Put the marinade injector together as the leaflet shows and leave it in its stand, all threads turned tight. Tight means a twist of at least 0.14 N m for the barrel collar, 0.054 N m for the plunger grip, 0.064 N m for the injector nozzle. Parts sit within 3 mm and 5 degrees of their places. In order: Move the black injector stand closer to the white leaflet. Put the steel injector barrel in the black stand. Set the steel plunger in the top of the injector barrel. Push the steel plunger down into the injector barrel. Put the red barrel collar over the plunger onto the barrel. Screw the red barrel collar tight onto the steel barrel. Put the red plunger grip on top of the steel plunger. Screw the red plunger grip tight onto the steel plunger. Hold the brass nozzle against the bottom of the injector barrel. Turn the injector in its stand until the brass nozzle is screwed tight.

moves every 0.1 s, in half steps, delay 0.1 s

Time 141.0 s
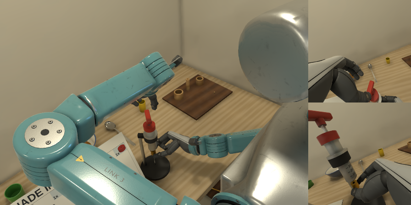C541 R481695405414542473470500595005t515533624i516560625m506545562e602670398 L480636403513597519589497454044t515482624i524423625m506424625e453583326

L503516502473442509500e574480574
L502514504478448510500
L502512504481460507500
L502508501488476504500e530518531
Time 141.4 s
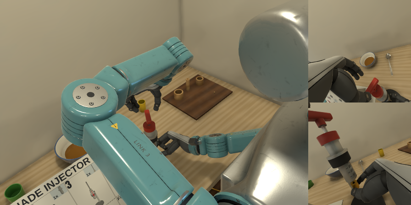C541 R481694405414542473470500595005t515533624i516560625m506545562e602670398 L480639403502600504600499493044t515482624i524423625m506424625e467581339

L500504500495490504500e511512512
L498502499499498502500
hold
Lt500499500
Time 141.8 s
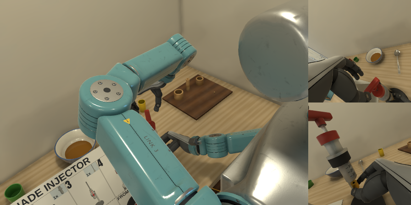C541 R481694405414542473470500595005t515533624i516560625m506545562e602670398 L480640403500600500600500500044t515482624i524423625m506424625e468583341

R502496501 L500508500t500495500i500505500m500504500e494514499
R502490501 L499518502e492530502
R499488502 L497526501t500495500i500505500m500504500e493532503
R499486502 L497524501t500497500i500504500m500504500
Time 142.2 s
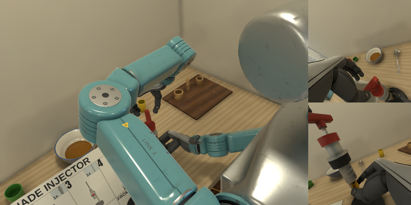C541 R481693405414542473470500595005t515533624i516560625m506545562e602669399 L479643403500600500600500500035t515478624i524428625m506427625e467588341

R500486500 L500522500t500497500i500502500m500501500
R501486498 L502520501t500499500i500502500m500501500
R500488500 L503516499501500498500t500498500i500502500m500501500
Lt501493498i500504499m500504499
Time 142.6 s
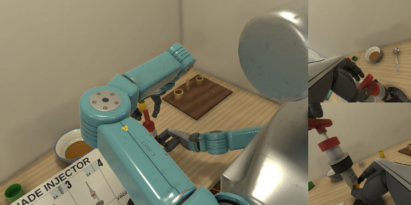C541 R482690405414542473470500595005t515533624i516560625m506545562e602669400 L480647403500600500600500500031t515476624i524431625m506429625e467590342

Lt500499500i500501500m501500500
Lt500502500i500499500m500500501
Rt503514495
L497500501500528500500
L494498501500570500500
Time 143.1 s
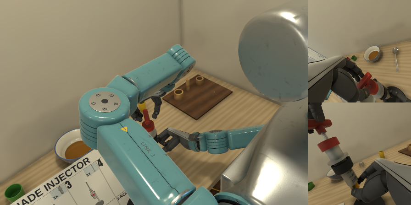C541 R481690405414542473470500595005t515533624i516560625m506545562e602669400 L480648403501600500600499498030t515475624i524431625m506430626e465590341

L494498501500598500500e438486440
R499498497 L497498501500606500500
L499500502500608500500e438498426
L499500502501608498500
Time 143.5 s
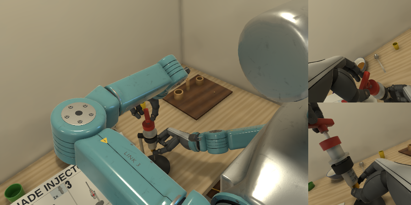C541 R481690405414542473470500595005t515533624i516560625m506545562e602669400 L479647404500600499575500434031t515476624i524431625m506430626e452588327

L498500503501608498500
L498500503501606498500e465514446
L500500504501600498500t499499501e480502464
L500498504501590498500
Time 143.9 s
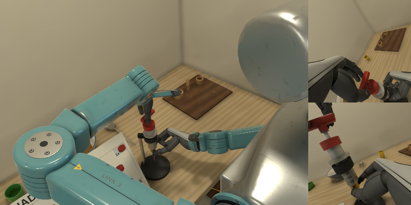C541 R481690405414542473470500595005t515533624i516560625m506545562e602669400 L478648404500600499508499400031t515476624i524431625m506430626e445590316

L500498504500584500500
L500500504500584500500t500499500e502558515
L502500504500586500500e513574532
L502502504500592500500
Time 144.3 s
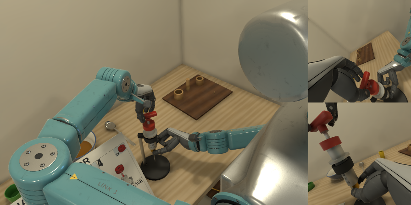C541 R481690405414542473470500595005t516533624i516560625m506545562e602669400 L478647405500600499449499414031t515476625i524431625m506430626e445601318

L503502502500600500500
L503500502502604501500t500499499
L506500501502602501500
L504498500502588501500
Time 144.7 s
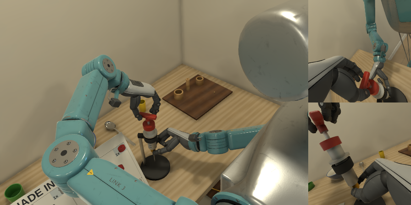C541 R481690405414542473470500595005t516533624i516560625m506545562e602669400 L479647405500600500405500469030t515476625i524431625m506430626e457605334

L503490499500548500500
L500484500499500502500
L496480500500448504500t500499500e446492450
L494478499500410504500e417492413
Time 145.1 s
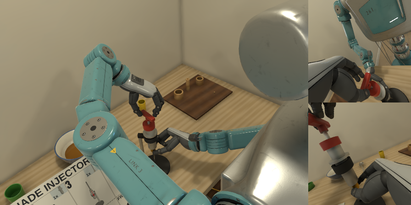C541 R481690405414542473470500595005t516533624i516560625m506545562e602669400 L480645406501600500400501491030t515476624i524431625m506430626e459603336

L495484497500392500500e420486406
L495490497501390498500t500501500
L498494496501396498500
L499496497503404499500
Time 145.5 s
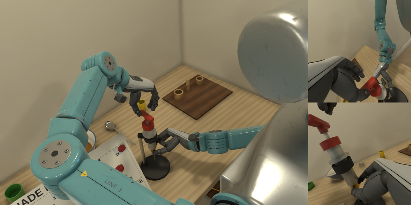C541 R481690405414542473470500595005t516533624i516560625m506545562e602669401 L478642405500600499434499425030t515475624i524431625m506430626e445599318

L500498496501408498500
Rt503513496 L500500496501410498500
L499500497501410498500
L501500498500404500500
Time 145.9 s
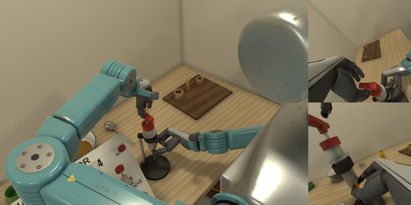C541 R481690405414542473470500595005t516533624i516560625m506545562e602669401 L478642404500600500494500400031t515476624i524431625m506430626e445590315

L502498497500396500500
L504498498500390500500
L504500498500386500500
L503500499500384500500
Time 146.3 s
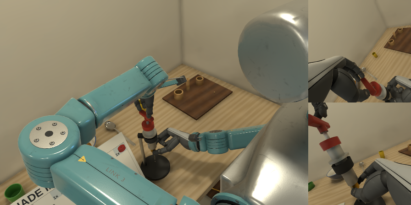C541 R481690405414542473470500595005t516533624i516560625m506545562e602669400 L479642404501600500564499423031t515476624i524431625m506430626e453587327

L504500498500384500500e572498578
L506500499500384500500e582498577
L506500499499386502500
L506502499497418501500
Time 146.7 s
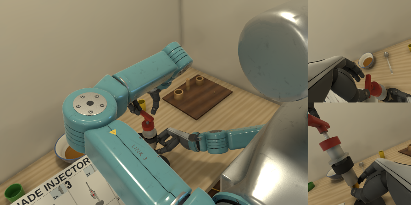C541 R481690405414542473470500595005t516533624i516560625m506545562e602669400 L479642403500600501600500496031t515476624i524431625m506430626e468587342

L504502498498464499500
L501500498500492500500
hold
hold
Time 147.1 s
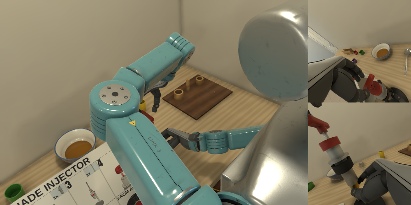C541 R481690405414542473470500595005t516533624i516560625m506545562e602669400 L480642403500600500597500523031t515476624i524431625m506430626e472589345

L497502501
L493506500
L494516499
L498528499
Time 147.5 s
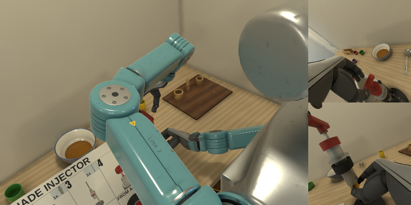C541 R481690405414542473470500595005t516533624i516560625m506545562e602669400 L479643403500600500597500523031t515476624i524431625m506430626e471590345

L500526500500534500500
L499514502500580500500
L498504499500608500500
L498500499500616500500
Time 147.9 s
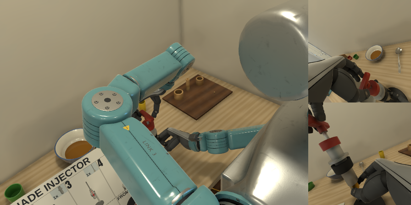C541 R481690405414542473470500595005t516533624i516560625m506545562e602669400 L479647404500600500599500486031t515476624i524431625m506430626e462590338

L499500502501616498500
L499500502501616498500t500499500
L499500502498614499500
L498500503500610500500
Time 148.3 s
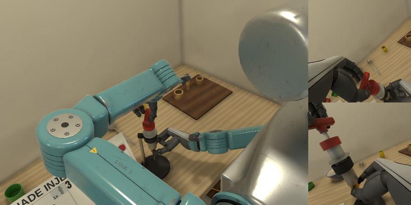C541 R481690405414542473470500595005t516533624i516560625m506545562e602669400 L479648404500600500555500416031t515476624i524431625m506430626e448591322

L499498506501602498500e471512452
L500500504501592498500
L500498504501588498500t499499501
L500500504500586500500
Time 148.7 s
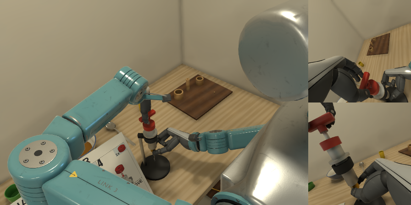C541 R481690405414542473470500595005t516533624i516560625m506545562e602668400 L479647404500600499486499401030t515476624i524431625m506430626e444595315

L500500504500586500500e508550521
L502500504500590500500e521566539
L503502502500600500500t500500499
L503500502500606500500
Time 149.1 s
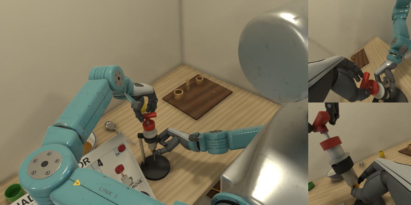C541 R481690405414542473470500595005t516533624i516560625m506545562e602669400 L479647405500600499436500423030t515475625i524430625m506430626e446604319

L503500502502606501500
L506500501502602501500
L504496500499570502500i500501501
L503488499499526502500
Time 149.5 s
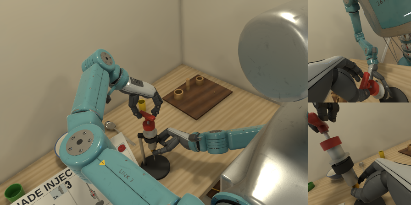C541 R481690405414542473470500595005t516533624i516560625m506545562e602669400 L480647406501600500400501494031t515476624i524431625m506430626e463605340

L497480498501474503500i500501500
L494478499501428503500e427500429
L492482497499400502500i500500499e418504412
L495486497500390500500i500499500
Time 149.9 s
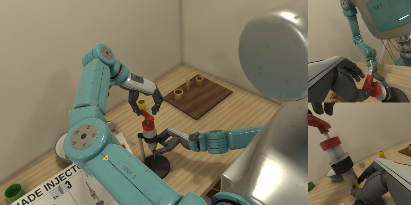C541 R481690405414542473470500595005t516533624i516560625m506545562e602669400 L479644405500600500405499467030t515476624i524432626m506430626e453605329

L499492497500390500500
L499496497501396498500
L499498497501402498500
L499498497501406498500e488452474
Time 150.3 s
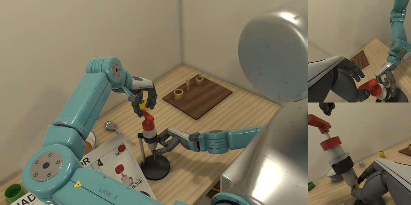C541 R481690405414542473470500595005t516533624i516560625m506545562e602669400 L478642405500600499455499411030t515476624i524431626m506430626e444601316

L500500496501406498500
L500500496500402500500
L502500497500394500500
L503500499500388500500e539476559
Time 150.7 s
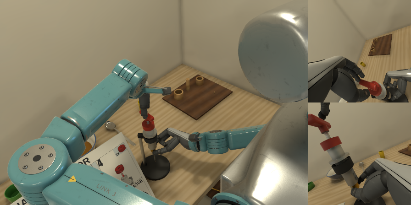C541 R481690405414542473470500595005t516533624i516560625m506545562e602669400 L478642404500600499523499403030t515476624i524431626m506430626e446593319

L503500499502384501500
L504498498502384501500e562486578
L505500496500384500500
L504500498498384499500e580478576
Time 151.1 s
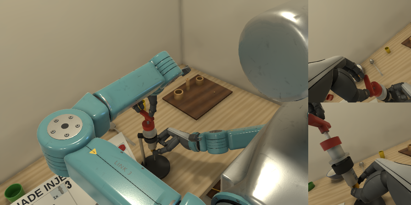C541 R481690405414542473470500595005t516533624i516560625m506545562e602669400 L479642403500600501587500451030t515476624i524431626m506430626e458590334

L506502499498384499500e586478570
Rt501513496i502486495 L506498499499408502500
L506500499499454502500
hold
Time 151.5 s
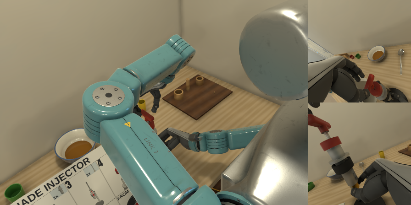C541 R482690405414542473470500595005t516533624i516560625m506545562e602668400 L480642403500600500598500520030t515476624i524431626m506430626e471588344

hold
hold
L497506501
L493512500
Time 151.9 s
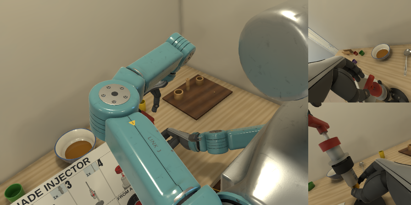C541 R481690405414542473470500595005t515533624i516560625m506545562e602668400 L480642403500600500598500521030t515476624i524431626m506430626e471589344

L493522500
L497528501500508500500
L500522500500546500500
L500510500501590498500e439480450
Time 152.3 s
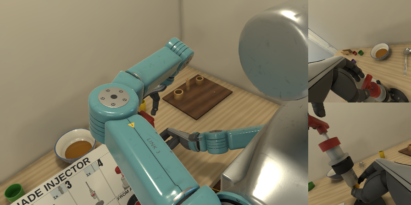C541 R481690405414542473470500595005t515533624i516560625m506545562e602668400 L479647404500600500599500516030t515476624i524431626m506430626e468591343

L498502499501612498500
L498500499500616500500
L499500502500616500500e431496422
L501500503500616500500
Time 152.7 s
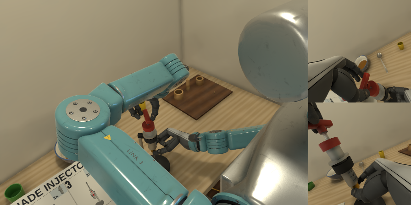C541 R481690405414542473470500595005t515533624i516560625m506545562e602669400 L478648404500600500580500440031t515476624i524430626m506430626e453587328

L499500502500614500500
L499500502498612499500e461508441
L500500504501602498500i500501499
L499498506501590498500
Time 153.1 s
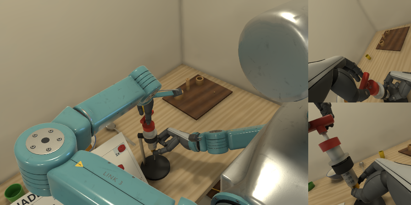C541 R481690405414542473470500595005t515533624i516560625m506545562e602669401 L478648404499600499511499401031t515476624i524430626m506430626e445590316

L499498506501584498500
Rt503513496 L499498506501582498500
L500498504500584500500e510570525
L502500504500588500500
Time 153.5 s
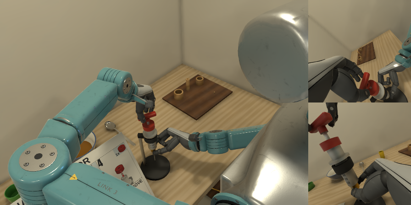C541 R481690405414542473470500595005t516533624i516560625m506545562e602669400 L478647405500600500452500412030t515476624i524431625m506430626e445600318

L503502502500598500500
L503502502502606501500i500500501
L504502500502602501500
L504500500501594503500
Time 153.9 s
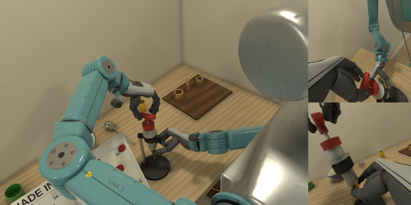C541 R481690405414542473470500595005t516533624i516560625m506545562e602669400 L479648406501600500406501465031t515476624i524431625m506430626e456606332

L504494500499566502500
L503486499499524502500t500499501
L497482501501472503500
L494480499501428503500e424498432
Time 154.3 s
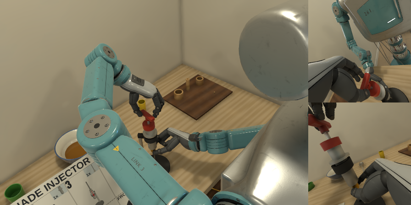C541 R481690405414542473470500595005t516533624i516560625m506545562e602669400 L480646406501600500400501498031t515476625i524431626m506430626e462604338

L493482496499402502500e417504411
L496486495500390500500t500500499
L498490499501390498500
L499496497501398498500
